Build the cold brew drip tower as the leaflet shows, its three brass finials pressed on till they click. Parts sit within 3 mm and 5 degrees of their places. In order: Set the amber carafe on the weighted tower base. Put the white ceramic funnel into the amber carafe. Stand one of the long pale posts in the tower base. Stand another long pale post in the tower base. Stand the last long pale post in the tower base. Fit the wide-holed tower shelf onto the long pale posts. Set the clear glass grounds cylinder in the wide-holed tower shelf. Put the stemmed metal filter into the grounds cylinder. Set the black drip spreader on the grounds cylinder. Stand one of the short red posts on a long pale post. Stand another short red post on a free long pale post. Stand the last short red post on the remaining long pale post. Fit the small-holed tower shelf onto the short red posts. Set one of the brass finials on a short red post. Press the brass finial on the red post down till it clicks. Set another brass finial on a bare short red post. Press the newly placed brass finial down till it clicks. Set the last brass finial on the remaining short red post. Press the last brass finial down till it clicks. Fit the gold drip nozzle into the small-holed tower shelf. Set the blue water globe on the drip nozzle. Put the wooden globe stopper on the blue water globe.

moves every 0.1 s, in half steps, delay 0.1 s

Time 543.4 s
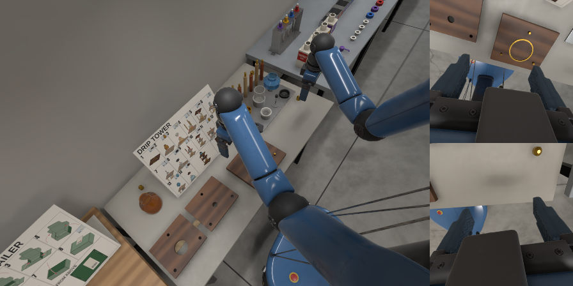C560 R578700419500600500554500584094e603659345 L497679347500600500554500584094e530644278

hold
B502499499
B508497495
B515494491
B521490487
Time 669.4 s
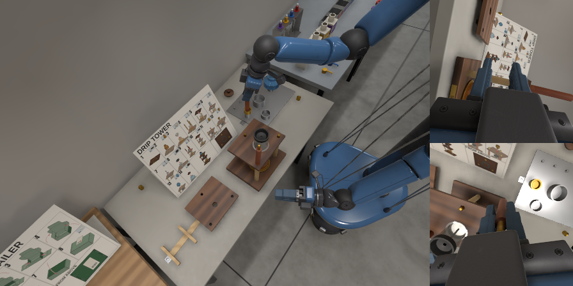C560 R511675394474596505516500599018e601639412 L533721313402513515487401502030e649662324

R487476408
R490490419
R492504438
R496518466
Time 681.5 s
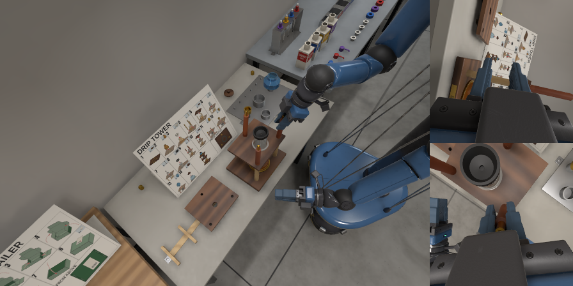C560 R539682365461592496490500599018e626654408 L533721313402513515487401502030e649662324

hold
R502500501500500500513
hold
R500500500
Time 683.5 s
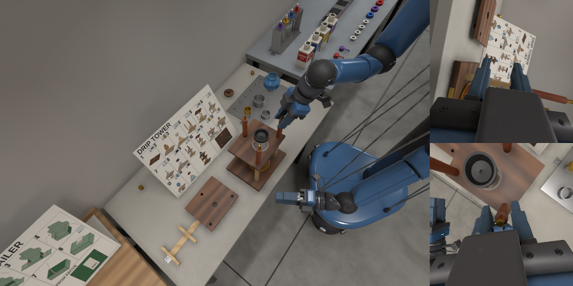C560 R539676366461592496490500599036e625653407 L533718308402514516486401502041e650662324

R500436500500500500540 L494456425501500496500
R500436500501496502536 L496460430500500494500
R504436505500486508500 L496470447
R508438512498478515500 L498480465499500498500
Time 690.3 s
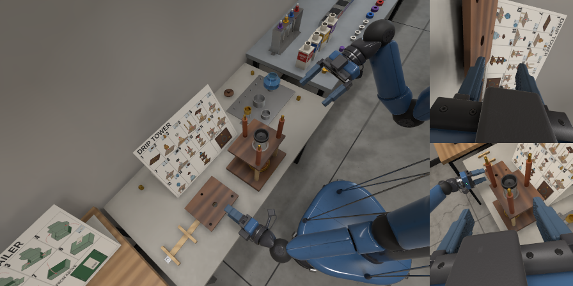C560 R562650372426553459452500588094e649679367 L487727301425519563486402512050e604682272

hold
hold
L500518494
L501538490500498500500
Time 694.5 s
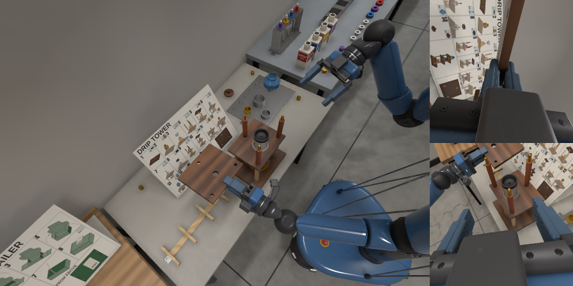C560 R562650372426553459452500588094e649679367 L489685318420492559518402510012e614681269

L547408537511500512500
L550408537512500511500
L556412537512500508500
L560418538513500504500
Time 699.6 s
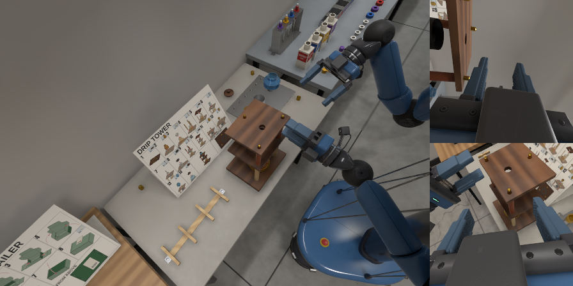C560 R563650372426553459452500588094e649679367 L539648347426483566514401490041e616674237

L499394507510502533500
L498406509507500536500
L496418510503498538500
L495428512499498537500
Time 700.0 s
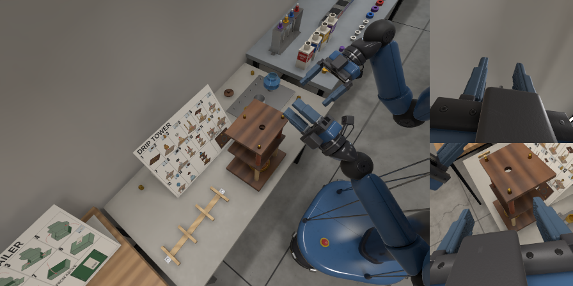C560 R563650372426553459452500588094e649679367 L539629348433463565536408485041e615676243

L492438512496498534500
L491446513493496534500
L488456516490494534500
L484464518489494533500
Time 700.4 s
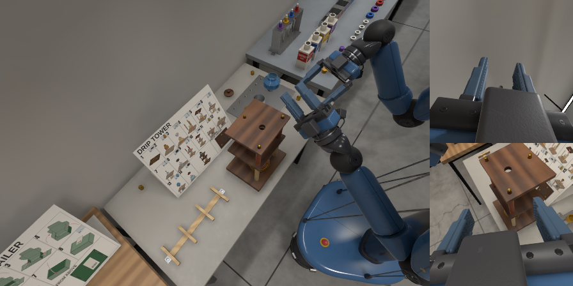C560 R563650372426553459452500588094e649679367 L537616351443449565560421490041e613679252

L481472518486492533500
L477482520482492529500
L473490521479492527500
L464498522477490525500
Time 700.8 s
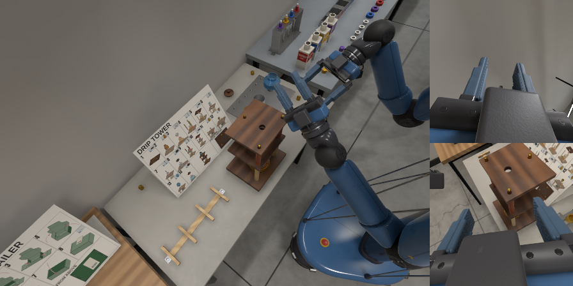C560 R563650372426553459452500588094e649679367 L533611356453444568578437502041e608681262

L457504520476488524500
L451512518473488521500
L447518517471488517500
L440524513471486514500
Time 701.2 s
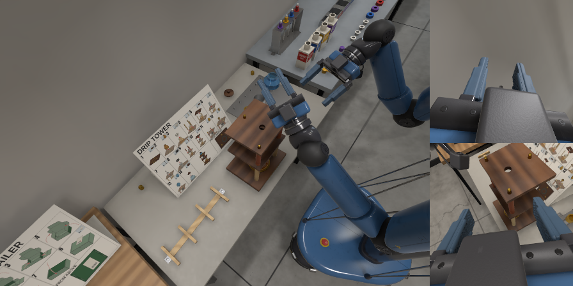C560 R563650372426553459452500588094e649679367 L523612360456451575586454521041e601682270

L432530509469486513500
L428536505468486509500
L422540500468484506500
L418544493468484503500
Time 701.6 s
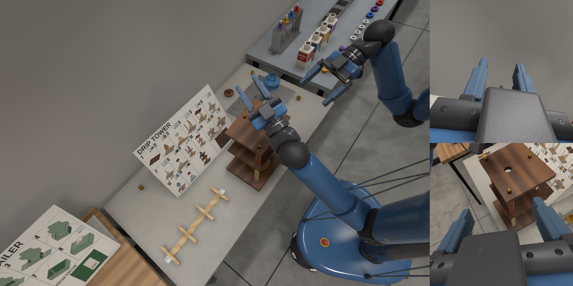C560 R563650372426553459452500588094e649679367 L507619362451465580586469539041e593682276

L416548489467484500500
L411552482469482499500
L411554476469482496500
L412556469469482493500
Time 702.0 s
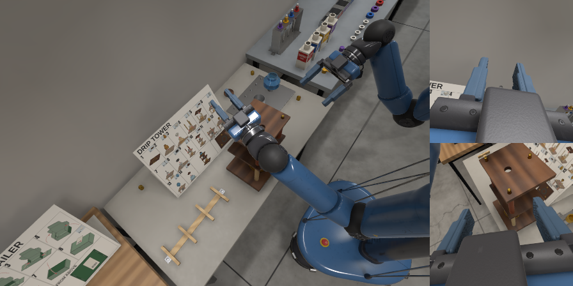C560 R563650372426553459452500588094e649679367 L488631359441485579581481556041e584680280

L413558462470482492500
L414560457471482490500
L417560454473482489500
L421562450474484487500
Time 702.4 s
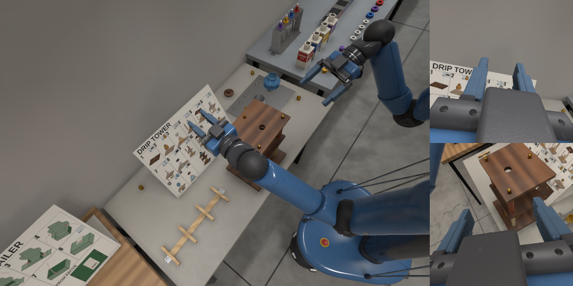C560 R563650372426553459452500588094e649679367 L468644350431506572571490570041e576678282

L425564446475484486500
L429564444475484486500
L433566442475484483500
L438570441476484481500
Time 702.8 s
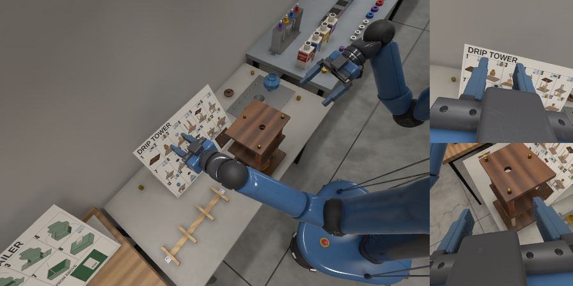C560 R563650372426553459452500588094e649679367 L452658338425527560562498579041e567675282

L442572439479484481500
L446574437481486480500
L452576434479486478500
L457580437480486477500
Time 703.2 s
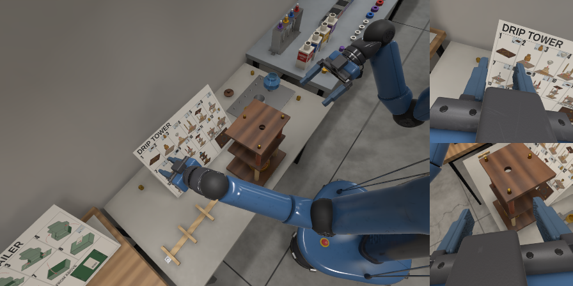C560 R563650372426553459452500588094e649679367 L437677323425549544552503586041e557671281

L463584439482488475500
L470588441482490475500
L479592443483490474500
L488596448486490474500
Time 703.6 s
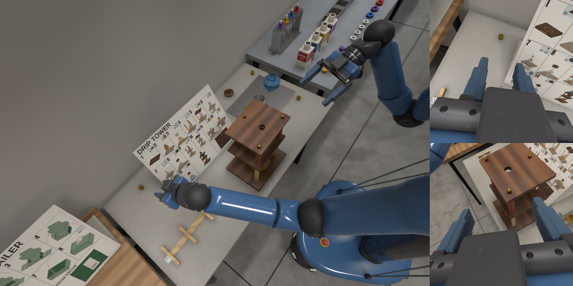C560 R562650372426553459452500588094e649679367 L431694311432566532546505589041e550667280

L495598452487492472500
L507600460489496471500
L517600464489496471500
L527596473490496472500
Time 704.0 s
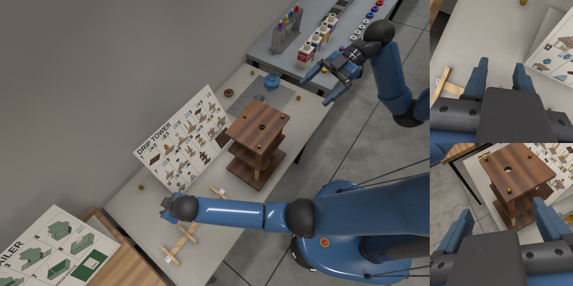C560 R562650372426553459452500588094e649679367 L431717301447582522543504590041e542661279

L535586483493498475500
L532566489496500480500
L524544495499500486500
L513520498500500492500
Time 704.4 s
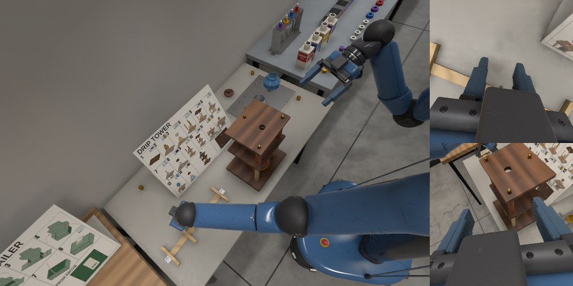C560 R562650372426553459452500588094e649679367 L437734298461590518542500591041e536656279

L506504500
hold
hold
hold
B502505497
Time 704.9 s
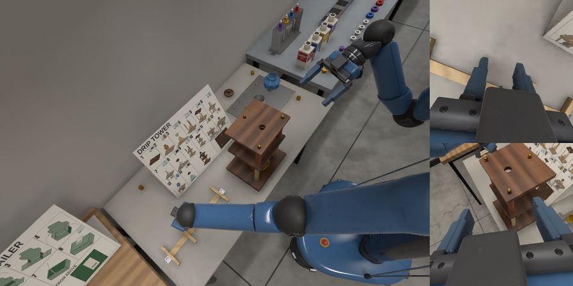C560 R563650372426553459452500588094e649679367 L438736298463591517542500591041e534654279

B506514493
B511525489
B515534485
B519542480
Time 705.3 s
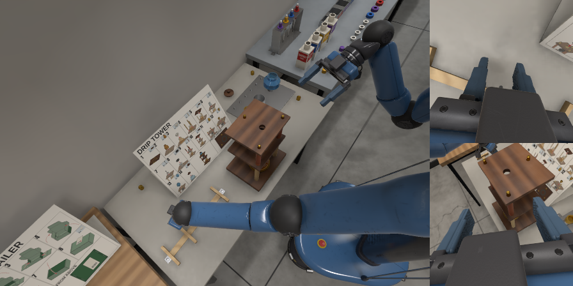C560 R560649372425553461454500589094e645679364 L434734299463591518544500590041e529654278

B522549477
L498502499 B524554475
B525557473
B526558472
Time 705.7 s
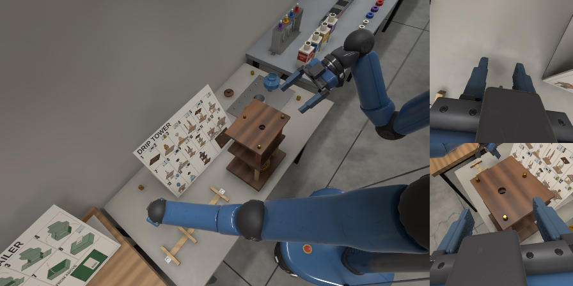C560 R543650367422553466460500592094e629679355 L412735304465591521550500587041e506654277

B527559472
B526557474
B524553475
B521548477
